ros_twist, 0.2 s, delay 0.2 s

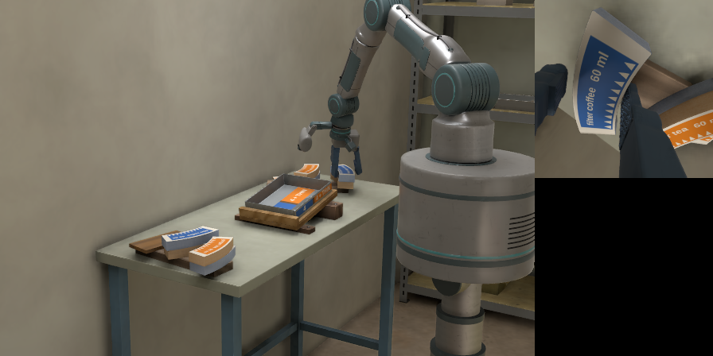R 674 -199 62, 23 -13 -96, 52 85 0, 63. Camera -1168 1606 704, 75 -61 -25, -63 -77 1

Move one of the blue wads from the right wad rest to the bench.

twist: {linear: {x: -0.007, y: -0.005, z: 0.012}, angular: {x: -0.01, y: 0.00, z: -0.02}}
gripper: {position: 0.043}
